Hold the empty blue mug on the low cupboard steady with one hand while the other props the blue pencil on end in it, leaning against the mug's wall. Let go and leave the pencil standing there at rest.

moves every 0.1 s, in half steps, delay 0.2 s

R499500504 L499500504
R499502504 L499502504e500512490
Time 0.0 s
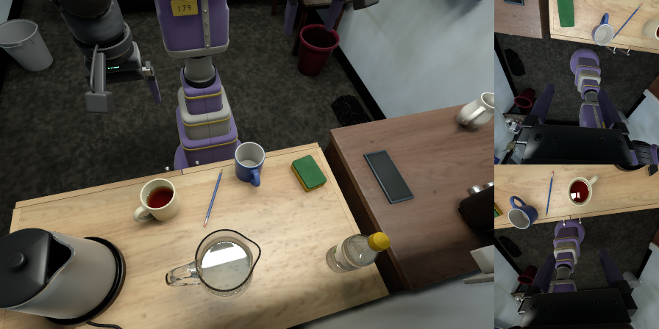C561 R456586327500600500403500474068e417548366 L532569358500600500403500474068e543533412

R499512504e506532489 L498512502e509534484
R498524502e503554485 L500526502e515552479
R498536502e505564485 L500536502e515564479
R500546502e505570485 L498544502e514572477
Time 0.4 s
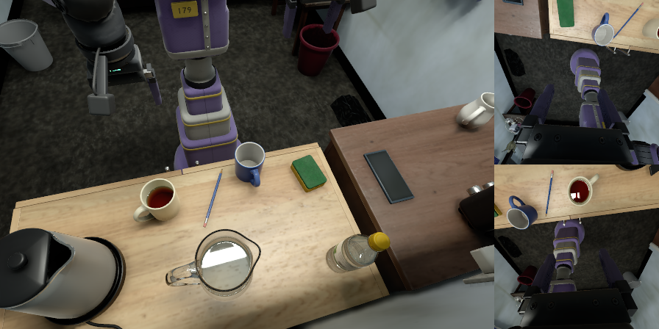C561 R456588327500600500403500474068e416550366 L532571358500600500403500474068e544536412

R499554504e503572485 L499554504e517576479
R499554504e503570485 L499554504e513572479
R499546504e506562487 L499546504e507564481
R499540504e508556488 L498542502e503558481
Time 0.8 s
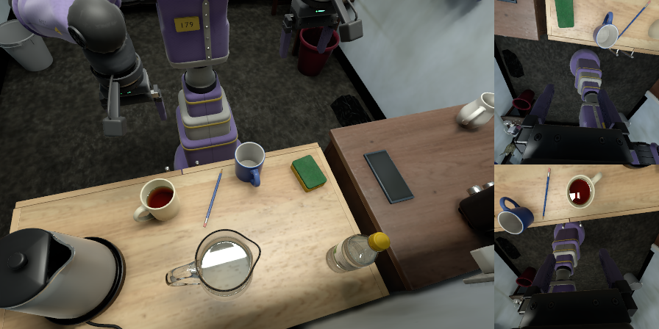C561 R456601326500600500403500474068e415569362 L532583358500600500403500474068e550555408

R499540504e508556488 L498540502e503556483
R498540502e508554488 L498540502e503554483
R498538502e508550490 L499538504e501552484
R499540504e508552490 L499540504e501552486
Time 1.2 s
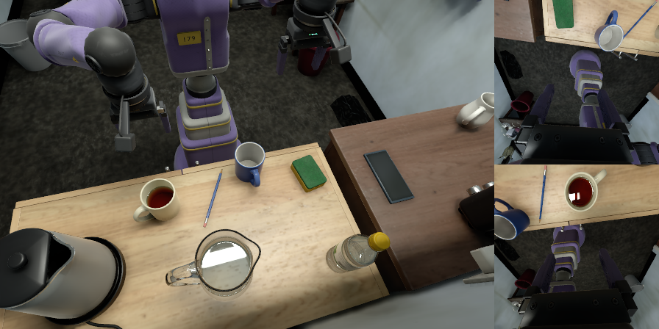C561 R456609326500600500403500474068e415578361 L532591358500600500403500474068e551565406

R499542504e508556488 L499542504e501552486
R499542504e508558488 L498542502e502548487
R498536502e508550490 L498536502e500540490
R499532504e507542493 L499532504e499536492
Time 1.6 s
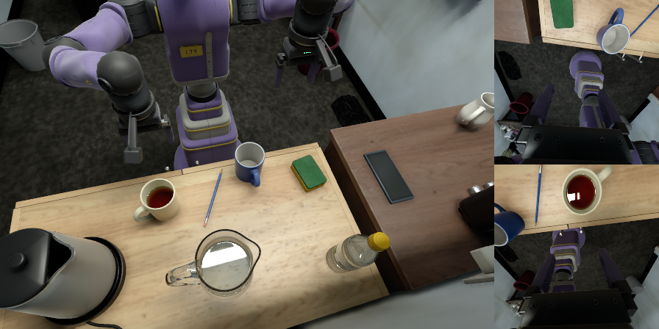C561 R456618326500600500403500474068e415590359 L532601358500600500403500474068e552576404

R499536504e505542493 L499536504e499540492
R499534504e507540493 L499534504e498540490
R501524504e507530493 L499524504e498532490
R501510504e507516495 L499510504e497518492
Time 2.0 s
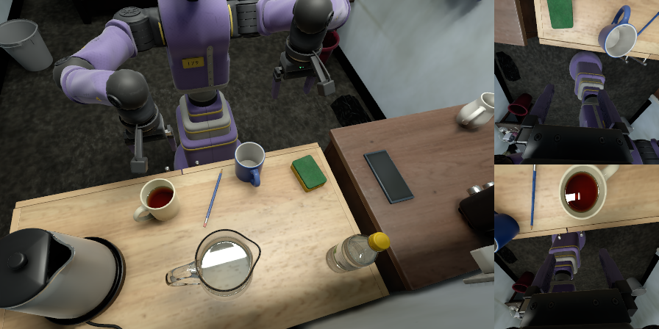C561 R456626326500600500403500474068e415601357 L532609358500600500403500474068e553585404

hold
R499500504
hold
hold
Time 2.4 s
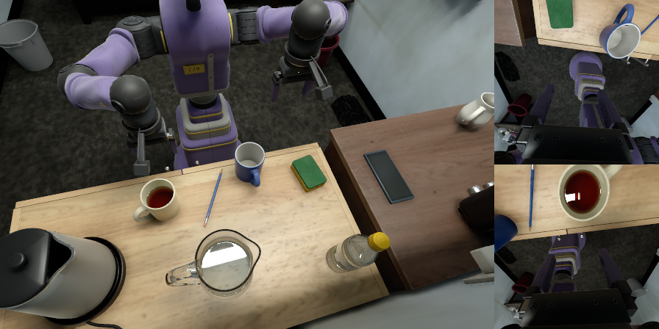C561 R456628327500600500403500474068e415605357 L532611358500600500403500474068e553589403

hold
R511500494498504500470 L493500497500498500462
R527502481494510499500e532482496 L488502492500496500500e488492488
R547508465492516499500e548470497 L482506481500494500500e481490483
R561512455488522500500e570472496 L474510470500490500500e471488477
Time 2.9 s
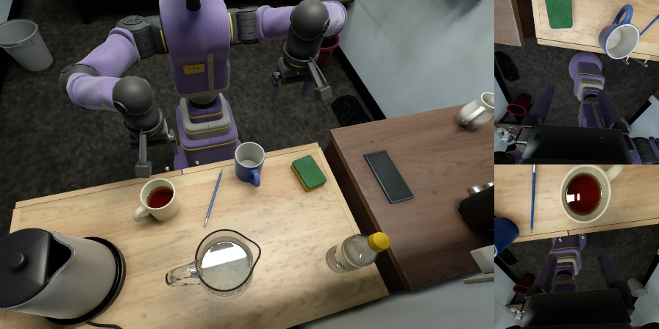C561 R458629325500600499403499476057e416604357 L531611357500600500404500473064e553589403

R566518448484524499500e583488497 L469520461498486500500e466490469
R566524448484524499500 L466530457498486500500e465498466
R563536452484526499500 L467538461500486500500e469510463
R557546455481528497500 L469546465498484500500
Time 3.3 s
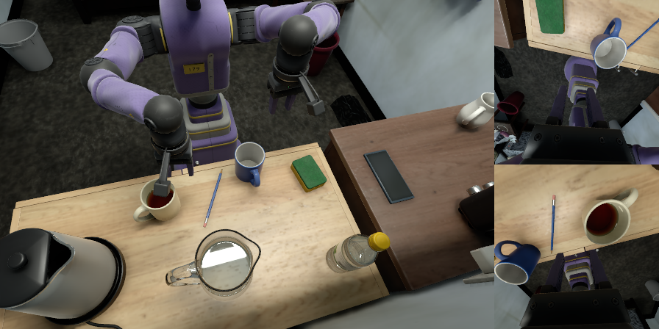C561 R472632314499600490400498492038e429599356 L525615349500600500406500465030e548586399

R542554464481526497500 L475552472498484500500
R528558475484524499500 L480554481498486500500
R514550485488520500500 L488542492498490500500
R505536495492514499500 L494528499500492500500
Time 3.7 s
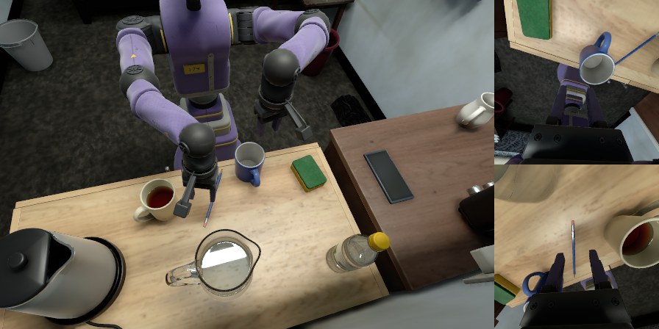C561 R484645304496598478401499515038e449605357 L519627341500600500411500454030e543590392

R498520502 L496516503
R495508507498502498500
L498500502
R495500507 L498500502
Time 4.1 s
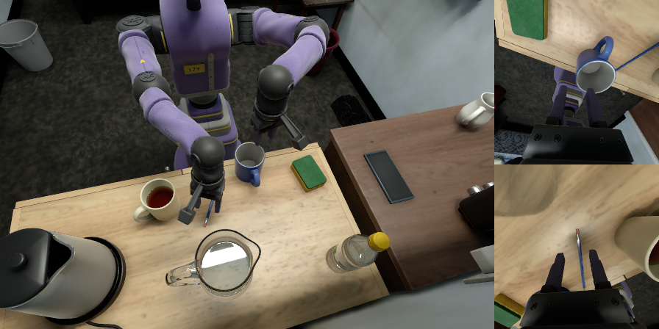C561 R485650302494597475402500521038e452608358 L518631341500600500413500451030e543592391

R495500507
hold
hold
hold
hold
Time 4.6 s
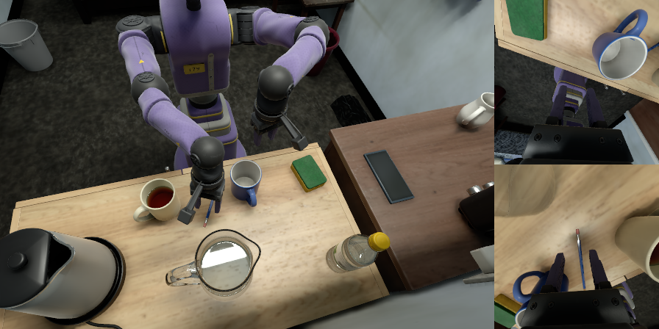C561 R485650302495597475402500521038e451608358 L518631341500600500413500451030e543592391

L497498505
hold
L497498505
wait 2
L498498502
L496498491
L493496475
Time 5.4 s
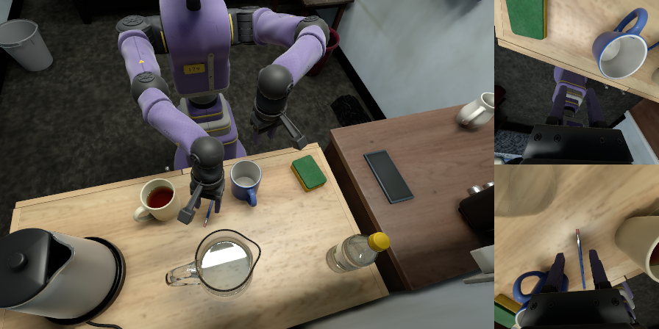C561 R485650302495597475402500521038e451608358 L518631341500600500413500451030e543592391

L490494455498498500500
L488494445
L490498455
L493502471
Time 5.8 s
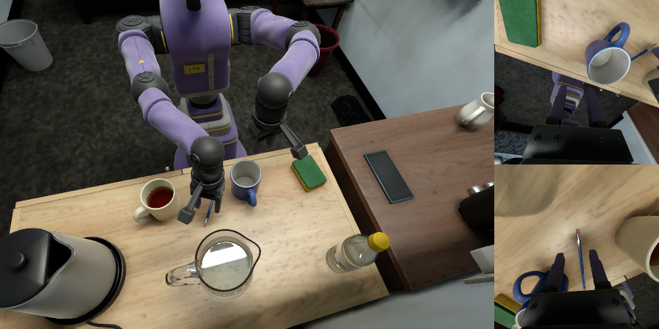C561 R485650302495597475402500521038e451608358 L517630333499600500413500450030e537593387

L496504487
hold
L499502504
hold
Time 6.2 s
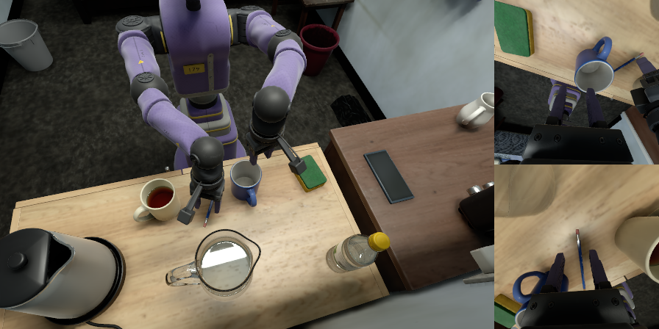C561 R485650302495597475402500521038e451608358 L516631326500600500413500450030e527595381

hold
hold
R493514507498494500500 L499514508
R491530508498488500500 L499532508
R492544503500486500500 L499546508
